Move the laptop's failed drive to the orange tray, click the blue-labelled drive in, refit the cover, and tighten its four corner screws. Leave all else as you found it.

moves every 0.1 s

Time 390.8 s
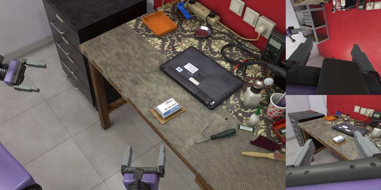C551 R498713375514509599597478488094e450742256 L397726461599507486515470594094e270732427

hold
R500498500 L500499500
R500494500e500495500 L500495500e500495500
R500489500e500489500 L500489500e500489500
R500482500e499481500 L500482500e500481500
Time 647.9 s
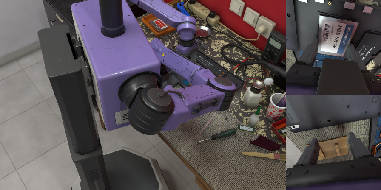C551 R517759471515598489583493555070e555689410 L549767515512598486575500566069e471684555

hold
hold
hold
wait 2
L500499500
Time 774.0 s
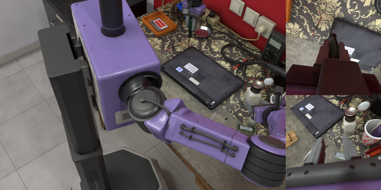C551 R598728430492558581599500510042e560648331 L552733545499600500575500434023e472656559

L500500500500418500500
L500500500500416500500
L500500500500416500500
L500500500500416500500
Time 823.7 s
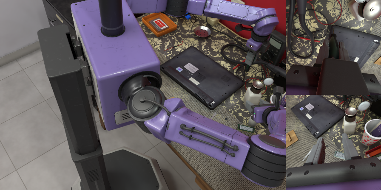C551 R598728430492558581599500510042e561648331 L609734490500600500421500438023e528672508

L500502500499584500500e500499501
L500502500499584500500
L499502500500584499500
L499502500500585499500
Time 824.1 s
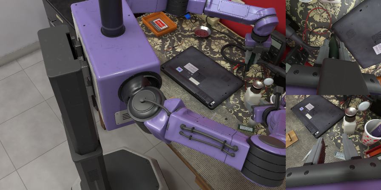C551 R598728430492558581599500510042e561648331 L609734490500600500403500523023e528671508

L499502500500585499500
L500502500500585500500
L500502500500584500500
L500502500500584500500
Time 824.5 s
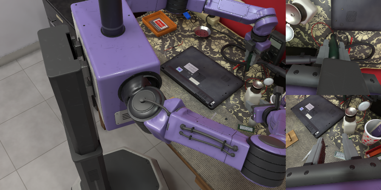C551 R598728430492558581599500510042e561648331 L609734490500600500457500590023e528670509

L500502500500584500500
L500502500499585500500
L500502500499585500500
L500502500499585500500
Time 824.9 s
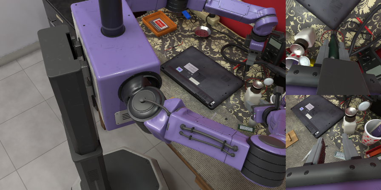C551 R598728430492558581599500510042e561648331 L609734490500600499533501594023e528668509

L500502500500585500500
L500502500500585500500
L500502500500585500500
L500502500500584500500
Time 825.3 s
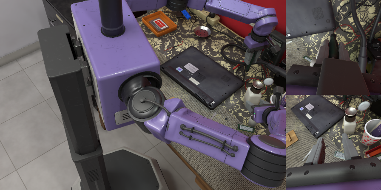C551 R598728430492558581599500510042e561648331 L609734490500600500598500522023e528666509

L500502500499584500500
L500502500499584500500
L500502500499585500500
L500502500500581500500
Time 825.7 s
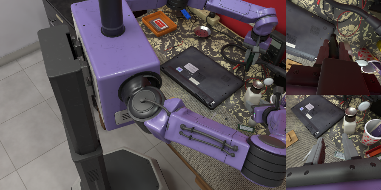C551 R598728430492558581599500510042e561648331 L609734490500600499578500437023e529665509

L500502499500560500500
L500502499500535500500
hold
L500502500
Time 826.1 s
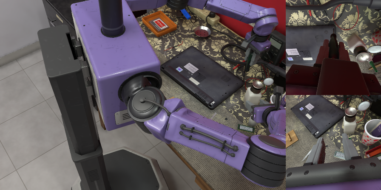C551 R598728430492558581599500510042e561648331 L609734490500600500547500412023e529664508

hold
hold
L500499500
L500497500500496500500
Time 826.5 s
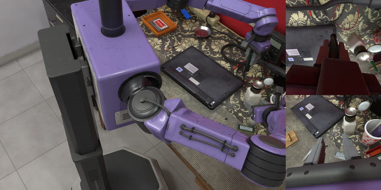C551 R598728430492558581599500510042e561648331 L609734490500600500546500411023e529664508

L500496500500475500500
L500496500500451500500e499504502
L499497500500431500500
L499499500500421500500
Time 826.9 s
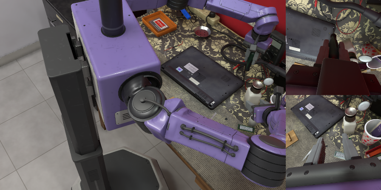C551 R598728430492558581599500510042e561648331 L609733490499600500582500443023e529665509

L499500500500418500500
L500500500500417500500
L500500500500416500500
L500500499500416500500
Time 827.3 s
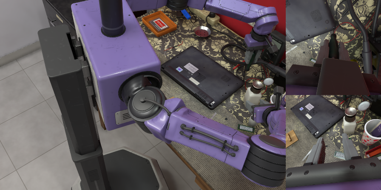C551 R598728430492558581599500510042e561648331 L609733490500600499596500528023e528666509

L499500499500416500500
L500500499500416500500
L500500500500416500500
L500499500500416500500
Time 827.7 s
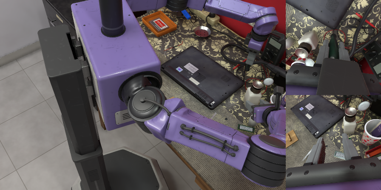C551 R598728430492558581599500510042e561648331 L609733489500600499538501592023e528667510

L500499500500416501500
L500500500500415501500
L500500500500415501500
L500500500501416500500e499508499
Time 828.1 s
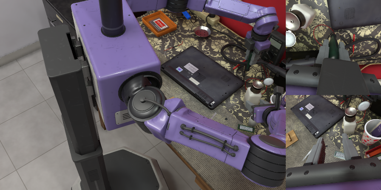C551 R598728430492558581599500510042e561648331 L609734490500600499462501592023e528668509

L500499499501416500500
L500500500500416500500
L500500500500416500500
L500500500500416501500
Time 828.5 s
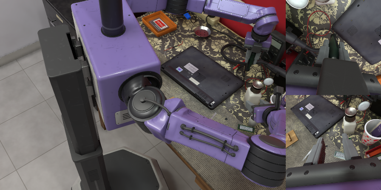C551 R598728430492558581599500510042e561648331 L609733490500600500401500517023e528671509

L500500500500415501500
L500500500500415501500
L500500501500415500500
L500499501500416500500
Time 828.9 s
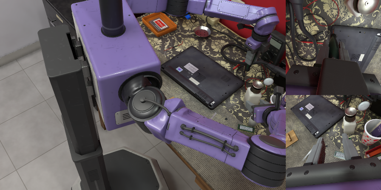C551 R598728430492558581599500510042e561648331 L609733489500600500418499442023e528672508

L499500501500416500500
L499500501500420501500
L499500500500441501500
L500499500500465500500
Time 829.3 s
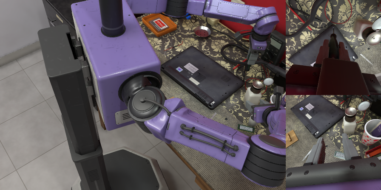C551 R598728430492558581599500510042e561648331 L609733490499600499494499400023e527674508

hold
hold
L500500500500498500500
hold
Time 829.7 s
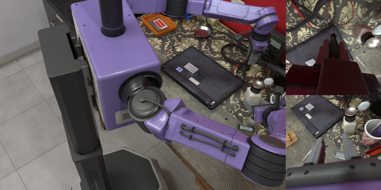C551 R598728430492558581599500510042e561648331 L609733490500600500502500400023e527674508

hold
hold
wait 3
L499499500
hold
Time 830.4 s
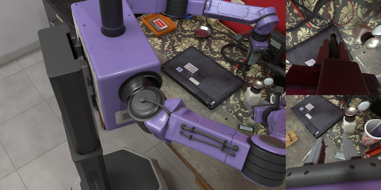C551 R598728430492558581599500510042e561648331 L609733490500600500502500400023e527674508

hold
hold
L500502500
L500504501500504500500
L500505500500525500500
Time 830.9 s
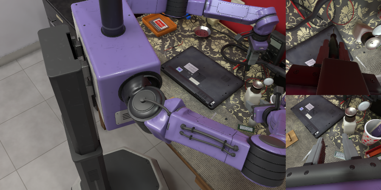C551 R598728430492558581599500510042e561648331 L609734490500600500501500400023e527674508

L500504500500549500500
L500502500500569500500
L500503500500578500500
L500503500500582500500
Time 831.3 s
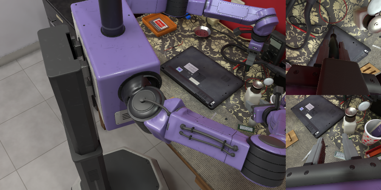C551 R598728430492558581599500510042e561648331 L609734490500600500446500416023e528673508

L500504500499584500500e499499501
L500504500499585500500
L500504500499585500500
L500504500499584500500
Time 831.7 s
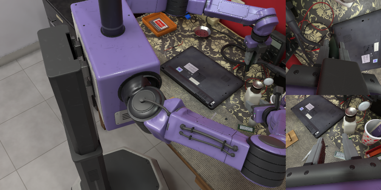C551 R598728430492558581599500510042e561648331 L609734490500600500402500479023e528672508

L500504500499584500500
L500504500499584499500
L500504500500585499500
L500504500500585499500
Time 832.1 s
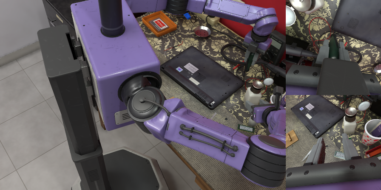C551 R598728430492558581599500510042e561648331 L609734490500600500429500571023e528670509

L500504500500585500500
L501504500499585500500
L501504500499585500500
L500504500499585500500
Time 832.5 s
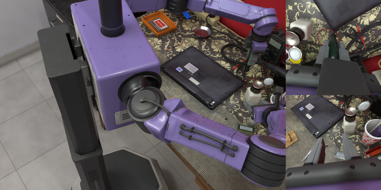C551 R598728430492558581599500510042e561648331 L609734490499600500512500599023e528668508

L500504500499584499500
L500504501499584499500
L500504501499585500500
L501504501500585500500
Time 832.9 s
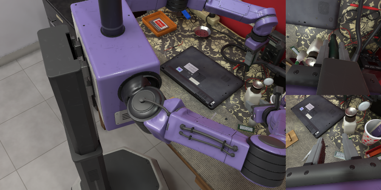C551 R598728430492558581599500510042e561648331 L609734490500600499585501553023e528666509

L501504500500585500500
L501504500500585500500
L500504500500585500500
L500504500499585499500
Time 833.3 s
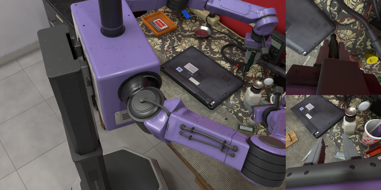C551 R598728430492558581599500510042e561648331 L609734490499600500594501467023e529665508

L500504500499581500500
L500504500499560500500
hold
L500504500500516500500
